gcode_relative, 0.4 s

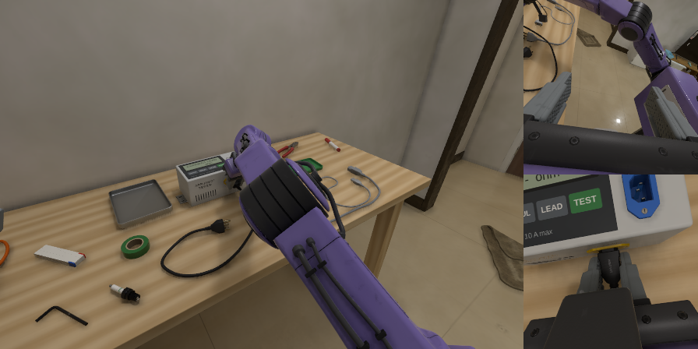R 742 -366 58, 55 -1 -83, -2 -100 0, 25. L 461 96 292, -27 -92 -28, -94 19 30, 94. Camera 129 -52 475, 72 -49 -49, -56 -83 0

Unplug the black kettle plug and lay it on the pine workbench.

T1 G91 G1 X-16.9 Y-1.4 Z0.6 A0.0 B0.0 C0.0 S0.0
T2 G91 G1 X-0.5 Y-0.7 Z0.0
